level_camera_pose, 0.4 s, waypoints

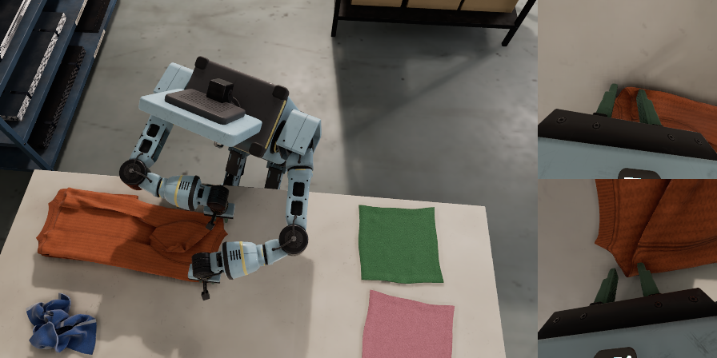R -235 1574 631, -9 100 2, -99 -9 11, 35. L -273 1575 387, -9 100 1, -99 -9 11, 35. Base. Camera 2418, -2 89 46, 100 3 0
R441894408491600502401491511035 L432894347491600501401491511035 B500500500

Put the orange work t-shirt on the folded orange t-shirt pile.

R441895408 L432895347
